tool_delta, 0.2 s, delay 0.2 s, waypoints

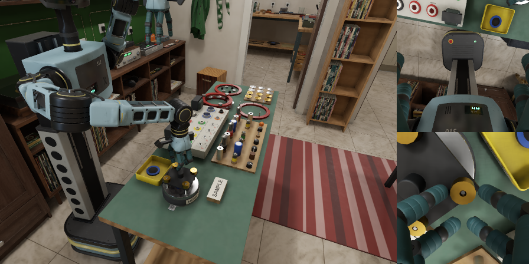R -51 577 650, 0 100 0, -50 0 87, 29, tips 19 -22 131, 19 23 131, -19 12 128, -19 -10 127. L -129 170 852, 0 100 0, -19 0 -98, 112, tips 19 66 131, 19 -66 131, -19 -66 131, -19 66 131. Base. Camera 680, 2 56 83, 100 -3 0

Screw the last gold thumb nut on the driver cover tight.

R511517500500500371501t500499500i500501500m500510503r500488503 L500500500500500500500 B500500500
